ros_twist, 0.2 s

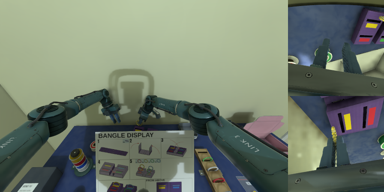R 618 23 93, 9 35 -93, -97 23 0, 5. L 603 185 113, -16 -33 -93, -20 -91 36, 26. Base. Camera 119 0 603, 86 0 -51, 0 -100 0

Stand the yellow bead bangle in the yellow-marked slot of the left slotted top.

right_twist: {linear: {x: -0.057, y: 0.013, z: -0.008}, angular: {x: 0.04, y: 0.07, z: 0.06}}
right_gripper: {position: 0.000}
left_twist: {linear: {x: 0.000, y: 0.000, z: 0.000}, angular: {x: 0.00, y: 0.00, z: 0.00}}
left_gripper: {position: 0.026}
cmd_vel: {linear: {x: 0.000, y: 0.000}, angular: {z: 0.00}}
